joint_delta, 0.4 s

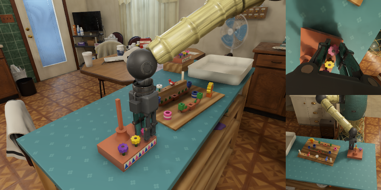R joints 122 19 49 93 -58 -63 -27, 783 -26 66, 0 0 -100, -99 14 0, 28. Torso joints 556. Camera 503 370 436, 52 -73 -44, -83 -56 -5

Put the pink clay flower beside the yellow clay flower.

R500500500501499501500515
